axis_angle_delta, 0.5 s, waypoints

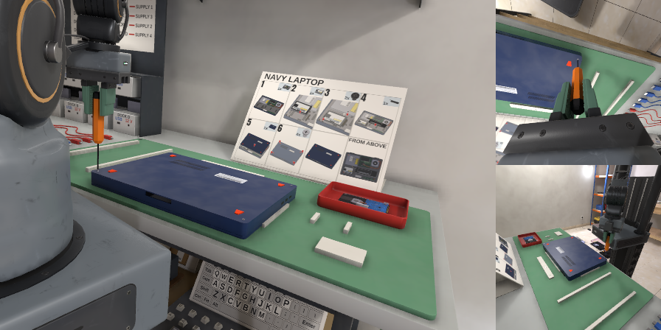R 321 286 160, 0 0 -100, -59 81 0, 18. Base. Camera -9 -317 257, 78 57 -27, 61 -78 12

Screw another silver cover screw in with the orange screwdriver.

position: 0.1 -0.7 -0.4; rotation: 0.00 0.00 -1.00 69.8; gripper: 0.8
base: 0.0 0.0 0.0
